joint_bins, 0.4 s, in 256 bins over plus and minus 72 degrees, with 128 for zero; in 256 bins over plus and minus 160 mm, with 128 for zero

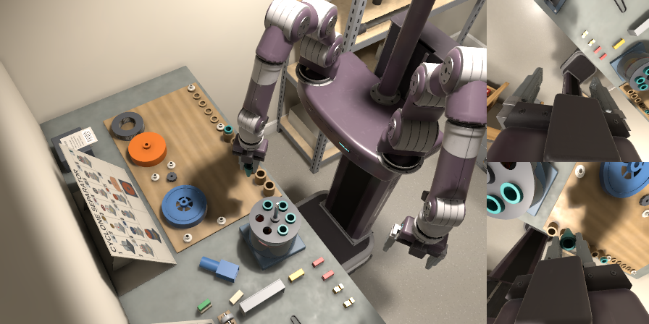R joints -20 27 22 111 -2 20 -21, 382 -74 208, 1 -1 -100, 68 -73 1, 30. L joints 52 -1 25 120 0 35 -20, 234 411 320, 0 1 -100, 53 -85 0, 94. Torso joints 851. Base. Camera 806 540 1313, -31 -47 -82, -85 53 1

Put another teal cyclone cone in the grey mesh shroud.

114 136 119 109 129 147 169 56 128 128 128 128 128 128 128 255 128 128 128 128
